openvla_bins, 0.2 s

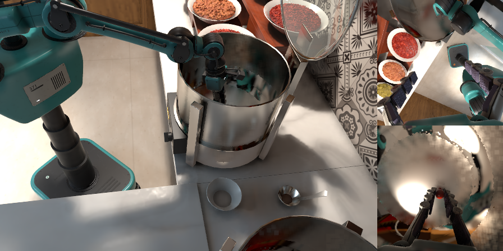R 119 -68 1066, 18 68 71, -40 71 -58, 22. L -32 -487 842, -6 62 78, -60 61 -52, 116. Camera 986, 5 -62 -78

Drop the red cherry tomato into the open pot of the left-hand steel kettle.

128 129 128 128 128 128 79 128 128 128 128 128 128 255
